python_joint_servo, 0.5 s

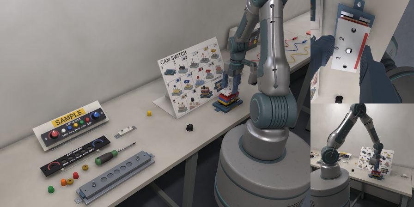R joints 28 29 120 -5 35 -123, 414 -223 98, -9 -1 -100, -98 -16 9, 51. Torso joints 169. Base. Camera -475 775 956, 69 -42 -59, -52 -86 0
arm.servo_j([0.496, 0.515, 2.093, -0.094, 0.603, -2.147])
arm.gripper.move(0.051)
torso.move(0.169)
base.move(0.000, 0.000, 0.000)

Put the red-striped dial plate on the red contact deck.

arm.servo_j([0.500, 0.548, 2.095, -0.085, 0.567, -2.158])
arm.gripper.move(0.042)
